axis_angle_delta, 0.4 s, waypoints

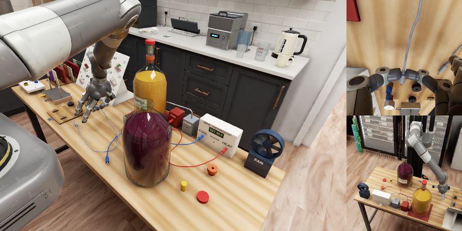R 593 384 56, 0 24 -97, -99 11 3, 5, tips 0 -17 158, 30 102 172, 0 11 160, -30 102 172. Base. Camera 53 -359 610, 72 40 -56, 52 -85 6

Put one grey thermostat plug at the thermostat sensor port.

position: -0.6 1.8 5.9; rotation: 0.04 -0.02 -1.00 2.4; gripper: 0.0; thumb: 0.0 0.4 -0.2; index: 0.0 -0.5 0.3; middle: 0.0 -0.5 -0.3; ring: 0.0 -0.5 0.3
base: 0.0 0.0 0.0
